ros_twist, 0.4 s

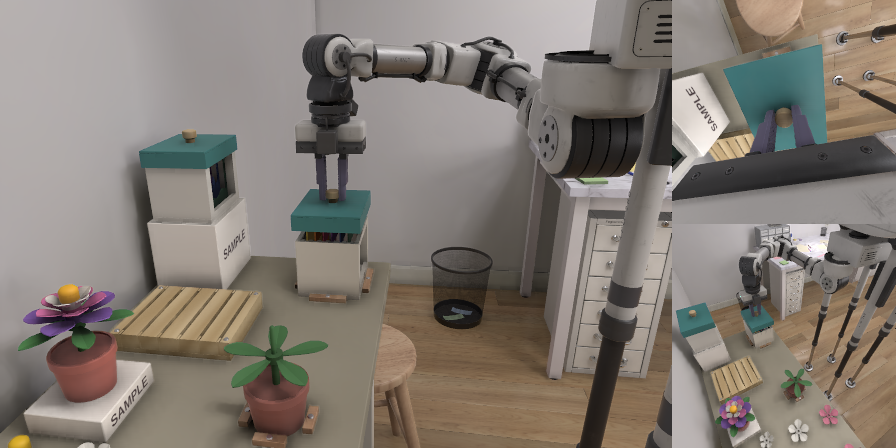R 617 -60 169, 0 1 -100, -99 -11 0, 22. Base. Camera 370 741 433, 27 -89 -36, -96 -28 -3

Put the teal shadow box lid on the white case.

twist: {linear: {x: 0.000, y: -0.004, z: -0.053}, angular: {x: 0.00, y: 0.00, z: 0.02}}
gripper: {position: 0.000}
cmd_vel: {linear: {x: 0.000, y: 0.000}, angular: {z: 0.000}}
